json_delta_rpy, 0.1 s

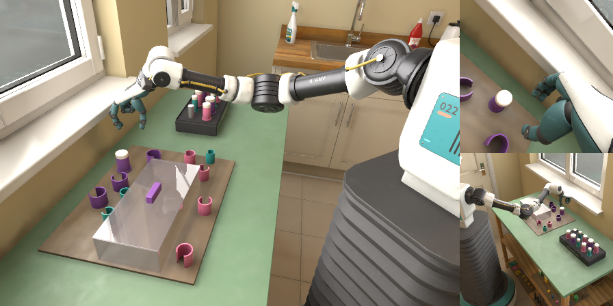R 479 -667 147, 0 0 -100, 86 -51 0, 52, tips 15 13 125, 24 80 125, 6 81 125, -10 40 66, -21 39 59. Base. Camera 647 209 616, -43 -71 -55, -87 49 5

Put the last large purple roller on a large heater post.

{"arm": {"position": {"x": 1.3, "y": 0.3, "z": -0.4}}}
